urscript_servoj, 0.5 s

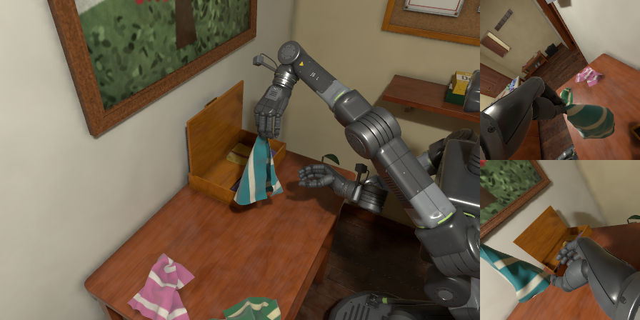R joints 47 -7 -67 116 -47 -115 134, 457 56 242, 90 37 -24, 38 -93 0, 33, tips 15 23 124, 21 71 126, 4 71 126, -12 71 121, -28 73 109. L joints 135 -11 -140 31 114 -115 99, 570 131 424, 1 9 -100, -11 -99 -9, 0, tips 13 -43 125, 19 -51 126, 4 -47 126, -12 -47 122, -28 -49 109. Torso joints 252. Camera 237 894 982, 37 -69 -62, -88 -47 0
servoj([0.8186, -0.1240, -1.1762, 2.0192, -0.8168, -2.0084, 2.3347]) # right
rq_move(168) # right
set_thumb([0.015, 0.023, 0.124]) # right
set_index([0.021, 0.071, 0.126]) # right
set_middle([0.004, 0.071, 0.126]) # right
set_ring([-0.012, 0.071, 0.121]) # right
set_little([-0.028, 0.073, 0.109]) # right
servoj([2.3599, -0.1874, -2.4381, 0.5362, 1.9821, -2.0101, 1.7319]) # left
rq_move(255) # left
set_thumb([0.013, -0.043, 0.125]) # left
set_index([0.019, -0.051, 0.126]) # left
set_middle([0.004, -0.047, 0.126]) # left
set_ring([-0.012, -0.047, 0.122]) # left
set_little([-0.028, -0.049, 0.109]) # left
set_torso([0.252])

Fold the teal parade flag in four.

rq_move(166) # right
set_thumb([0.015, 0.022, 0.124]) # right
servoj([2.3596, -0.1878, -2.4383, 0.5354, 1.9822, -2.0106, 1.7323]) # left
rq_move(254) # left
set_thumb([0.018, -0.068, 0.115]) # left
set_index([0.020, -0.035, 0.119]) # left
set_middle([0.005, -0.041, 0.122]) # left
set_little([-0.027, -0.049, 0.109]) # left
